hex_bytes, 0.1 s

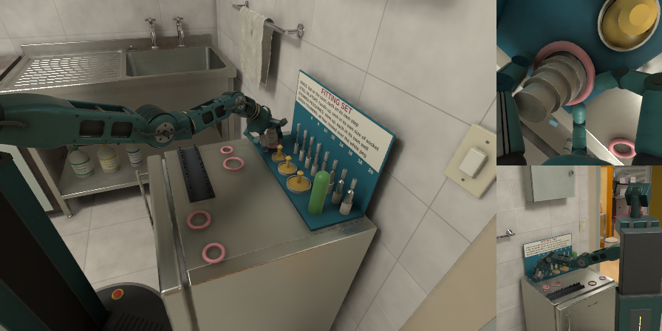R 75 564 859, 25 96 15, -80 29 -52, 69, tips 0 -71 156, 25 15 137, -25 14 137. Base. Camera 588, 1 61 79, 100 -2 0

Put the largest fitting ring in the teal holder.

80080080080080080087980078F7F7800800800800800800800800800
